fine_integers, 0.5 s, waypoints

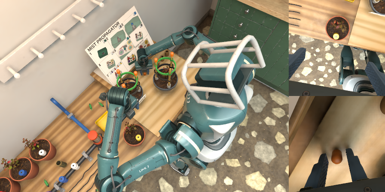R 541 -106 32, 0 0 -100, -68 -73 0, 34. L 280 280 422, 0 0 -100, 0 -100 0, 110. Base. Camera -17 431 1258, 33 -29 -90, -77 -64 -7
54064,-10606,3156,29219,-11466,-48,3381,27976,28036,42228,31403,37,4,11000,0,0,0

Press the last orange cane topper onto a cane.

54070,-10605,2614,29290,-11429,-242,0,27917,28023,42253,31403,36,5,11000,-27,38,1
